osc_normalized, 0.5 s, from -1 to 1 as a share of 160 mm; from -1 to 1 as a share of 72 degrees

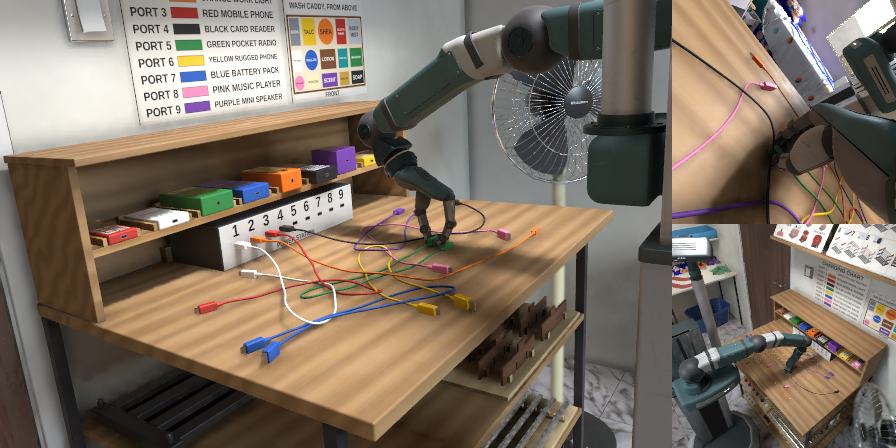R 147 544 796, -13 -4 -99, 2 -100 3, 6, tips 15 36 125, 24 58 126, 6 57 126. Base. Camera -806 7 1117, 75 61 -25, 61 -79 -8

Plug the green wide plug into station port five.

[-0.051, -0.001, 0.047, -0.001, -0.002, 0.011, 1.00, 0.000, 0.013, -0.004, 0.000, -0.006, -0.003, 0.000, -0.006, -0.004, 0.000, 0.000, 0.000]
